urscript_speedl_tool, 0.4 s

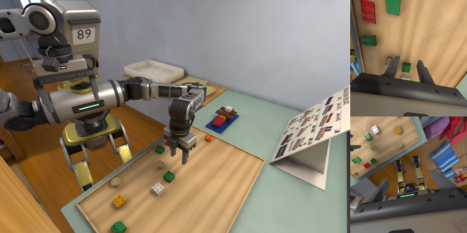R -288 244 436, 0 100 0, -83 0 -56, 110. L 20 483 450, 0 100 1, 73 0 -68, 46. Base. Camera 563, 1 56 83, 100 -1 0

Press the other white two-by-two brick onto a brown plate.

speedl(in_tool([0.000, 0.000, 0.000, 0.00, 0.00, 0.00]), a=5) # right
rq_move(0) # right
speedl(in_tool([-0.211, 0.022, 0.018, -0.01, 0.00, 0.02]), a=5) # left
rq_move(147) # left
set_base([0.000, 0.000, 0.000])
